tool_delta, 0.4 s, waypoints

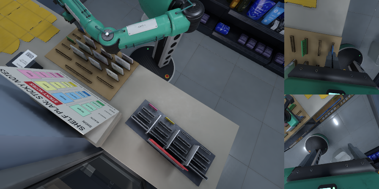R -344 456 1000, 0 100 0, -51 1 86, 110. L -368 737 721, 0 100 0, 56 0 83, 2. Base. Camera 795, 7 94 32, 100 -8 0

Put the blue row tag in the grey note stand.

R500500500 L450490429500500500498 B500500500
